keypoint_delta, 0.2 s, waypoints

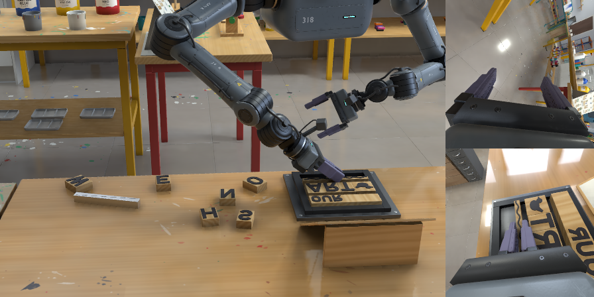R 287 717 1427, 79 62 5, 6 0 -100, 13. L 286 718 1811, -87 49 8, -33 -70 63, 94. Base. Camera 760, 0 41 91, 100 1 0

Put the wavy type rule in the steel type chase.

R500500500499500515501500485 L500500500 B500500500
